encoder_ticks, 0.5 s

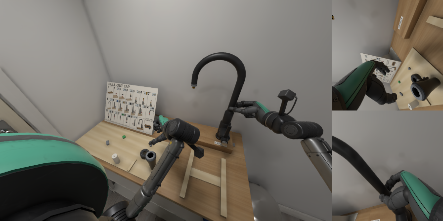R joints 43 19 -32 92 46 -43 65, 629 22 1032, 15 90 -40, 99 -16 1, 19, tips 24 31 123, 22 65 125, 7 64 124, -10 43 56, -22 42 51. L joints 9 0 -20 135 -59 -113 -19, 357 279 971, -27 68 -68, -95 -29 9, 64, tips 15 -8 124, 24 -86 125, 6 -86 125, -10 -40 66, -22 -39 59. Torso joints 271. Base. Head 32 31. Camera 119 47 1341, 67 46 -59, 53 -84 -5
2542,2265,1682,3095,2576,1559,2789,19,24,31,123,22,65,125,7,64,124,-10,43,56,-22,42,51,2147,2048,1825,3583,1381,763,1832,64,15,-8,124,24,-86,125,6,-86,125,-10,-40,66,-22,-39,59,271,0,0,2048,2417,2405

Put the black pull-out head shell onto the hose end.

2545,2262,1682,3094,2573,1556,2795,4,26,71,101,20,43,116,5,43,114,-10,43,56,-21,42,51,2050,1987,1796,3508,1172,740,2038,64,15,-8,124,24,-86,125,6,-86,125,-10,-40,66,-21,-40,60,270,0,0,2048,2417,2405
